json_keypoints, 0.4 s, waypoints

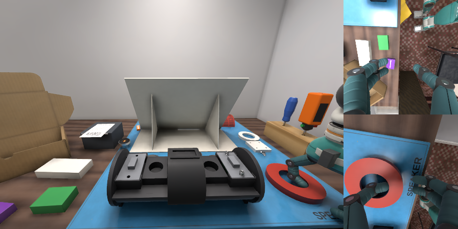R 331 -369 820, -1 0 -100, -100 -6 1, 44, tips 0 -31 130, 12 30 131, -12 30 131. L 359 260 985, 0 0 -100, -99 15 0, 53, tips 0 36 146, 12 -35 146, -12 -34 147. Base. Head -9 19. Camera 200 -15 1084, 93 -15 -32, -16 -99 0
{"right": {"points": [332.2, -368.3, 939.7, 362.6, -366.8, 819.3, 298.8, -370.4, 820.2], "thumb": [0.0, -31.0, 129.7], "index": [11.5, 30.0, 130.7], "middle": [-11.5, 29.9, 130.8]}, "left": {"points": [359.5, 259.6, 1104.6, 322.9, 265.5, 984.8, 395.1, 254.2, 984.4], "thumb": [0.0, 35.6, 145.5], "index": [11.5, -34.6, 146.3], "middle": [-11.5, -34.4, 146.8]}, "base": [0.0, 0.0, 0.000], "head": [-0.164, 0.329]}

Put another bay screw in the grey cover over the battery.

{"right": {"points": [331.2, -368.4, 968.7, 361.3, -366.8, 848.3, 297.9, -370.4, 849.1], "thumb": [0.0, -30.6, 129.6], "index": [11.5, 30.1, 130.6], "middle": [-11.5, 30.0, 130.7]}, "left": {"points": [359.6, 259.6, 1104.6, 322.9, 265.5, 984.7, 395.3, 254.2, 984.4], "thumb": [0.0, 35.3, 145.6], "index": [11.5, -34.0, 146.4], "middle": [-11.5, -34.3, 146.8]}}
